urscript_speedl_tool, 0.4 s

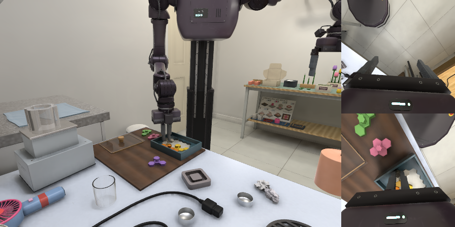R -20 333 745, 0 100 0, 96 0 29, 11. L 579 65 718, 0 100 0, 100 0 -5, 110. Base. Camera 370, 0 29 96, 100 0 0

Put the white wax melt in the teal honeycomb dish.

speedl(in_tool([0.000, 0.000, 0.000, 0.00, 0.00, 0.00]), a=5) # right
rq_move(194) # right
speedl(in_tool([0.000, 0.000, 0.000, 0.00, 0.00, 0.00]), a=5) # left
rq_move(0) # left
set_base([0.000, 0.000, 0.000])
